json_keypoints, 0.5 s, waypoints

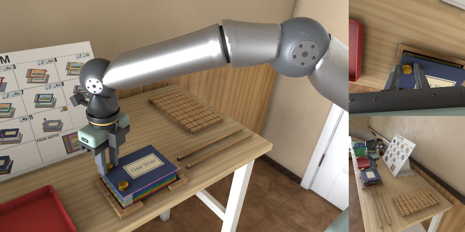R 532 474 69, 0 0 -100, 34 -94 0, 28. Camera 51 685 536, 65 -54 -53, -61 -79 6
{"arm": {"points": [532.6, 474.2, 189.5, 524.1, 496.7, 69.5, 540.4, 451.6, 69.5]}}

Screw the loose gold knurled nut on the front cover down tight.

{"arm": {"points": [532.8, 473.8, 189.3, 532.0, 490.2, 69.3, 532.8, 457.3, 69.3]}}
